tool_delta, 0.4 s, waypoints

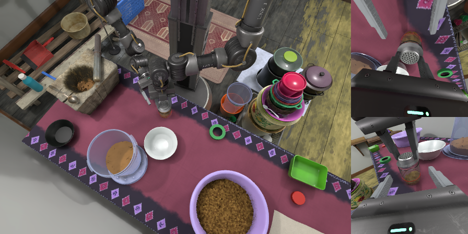R -87 839 417, 49 21 -85, -87 -1 -50, 96. L -57 809 366, 5 97 -26, 98 0 18, 46. Base. Camera 1614, 0 94 35, 100 0 0

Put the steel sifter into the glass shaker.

R500500500 L503499509500500500490 B500500500
